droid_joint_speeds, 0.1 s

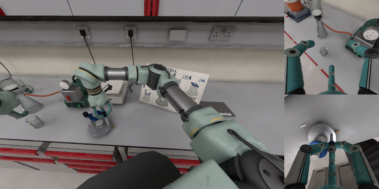R joints 91 9 -84 88 -129 119 27, 492 22 135, 0 0 -100, -98 -20 0, 20, tips 0 -18 145, 15 8 146, -15 10 146. L joints 102 61 -94 117 -161 89 -11, 613 357 247, 80 19 -57, 48 -77 41, 100, tips 0 58 147, 50 -29 147, -50 -29 147. Torso joints 402. Base. Head -24 40. Camera 104 -33 549, 70 -31 -65, -41 -91 0

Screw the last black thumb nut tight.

[-0.11, 0.00, 0.10, 0.01, -0.18, 0.12, 0.00, 0.97, 0.000, -0.039, 0.017, 0.055, 0.024, 0.030, -0.049, 0.035, 0.029, -0.17, 0.01, 0.13, 0.01, -0.09, 0.03, -0.03, 0.30, 0.000, 0.000, 0.000, 0.000, 0.000, 0.000, 0.000, 0.000, 0.000, 0.024, 0.000, 0.000, 0.00, 0.00, 0.00]
